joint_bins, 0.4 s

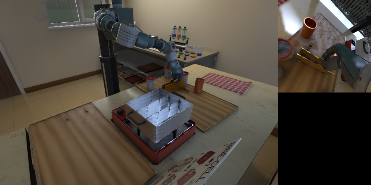R joints 81 29 -106 98 50 -77 104, 549 -49 845, -15 6 -99, 91 -39 -16, 0, tips 16 43 122, 22 54 124, 6 54 124, -9 41 56, -22 41 51. Torso joints 711. Base. Camera 831 -929 1277, -47 72 -50, 84 54 -2

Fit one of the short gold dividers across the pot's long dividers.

144 132 133 138 143 118 124 0 128 128 128 128 128 128 128 128 128 127 129 128 128 129 128 129 128 128 128
